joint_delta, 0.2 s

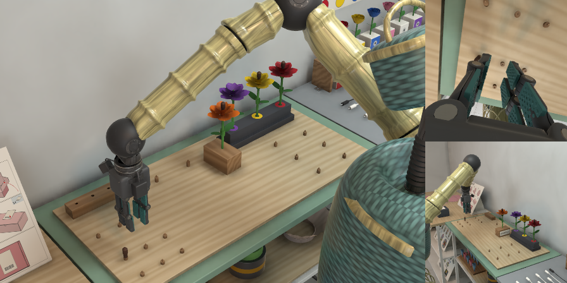R joints 129 -4 57 97 -48 -58 80, 611 243 118, -1 0 -100, -7 -100 0, 28. Torso joints 546. Base. Camera -335 905 1126, 59 -58 -57, -70 -72 0

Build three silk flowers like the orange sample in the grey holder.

R486467501481496514517500 T502 B500500500
